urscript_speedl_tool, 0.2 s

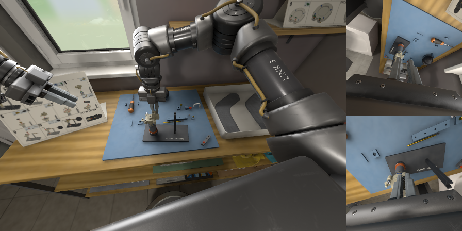R -87 409 377, -1 99 -11, 100 1 -1, 7. L -349 272 295, 54 83 16, -28 0 96, 18. Base. Head -16 50. Camera 1399, 0 76 65, 100 0 0

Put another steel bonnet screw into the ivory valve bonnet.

speedl(in_tool([0.000, 0.000, 0.000, 0.00, 0.00, 0.00]), a=5) # right
rq_move(203) # right
speedl(in_tool([0.000, 0.000, 0.000, 0.00, 0.00, 0.00]), a=5) # left
rq_move(214) # left
set_base([0.000, 0.000, 0.00])
set_head([0.00, 0.00])
